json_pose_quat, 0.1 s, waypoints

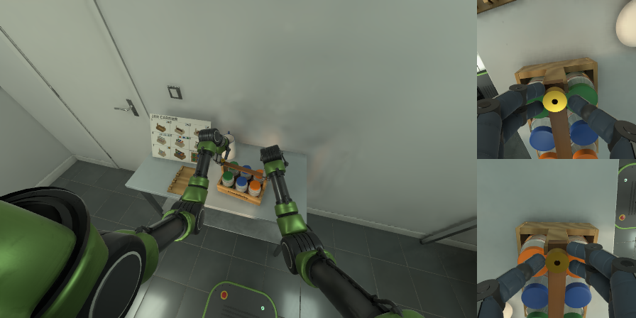R 662 11 196, 0 0 -100, -100 1 0, 24, tips 0 -21 145, 12 20 146, -12 20 146. L 695 262 196, 0 -1 -100, 94 -35 0, 26, tips 0 22 145, 12 -21 146, -12 -21 147. Base. Head 15 49. Camera 111 20 935, 63 17 -76, 26 -97 0
{"right": {"position": [0.662, 0.011, 0.196], "rotation": [0.000, -0.702, 0.712, -0.003], "gripper": 0.024, "thumb": [0.000, -0.021, 0.145], "index": [0.012, 0.020, 0.146], "middle": [-0.012, 0.020, 0.146]}, "left": {"position": [0.695, 0.262, 0.196], "rotation": [0.002, 0.822, 0.570, -0.002], "gripper": 0.026, "thumb": [0.000, 0.022, 0.145], "index": [0.012, -0.021, 0.146], "middle": [-0.012, -0.021, 0.147]}, "base": [0.000, 0.000, 0.000], "head": [0.258, 0.859]}

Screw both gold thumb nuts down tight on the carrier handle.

{"right": {"position": [0.661, 0.011, 0.195], "rotation": [0.004, -0.699, 0.715, -0.001], "gripper": 0.025, "thumb": [0.000, -0.022, 0.145], "middle": [-0.012, 0.021, 0.146]}, "left": {"rotation": [0.003, 0.824, 0.567, -0.001], "middle": [-0.012, -0.020, 0.147]}, "head": [0.256, 0.859]}
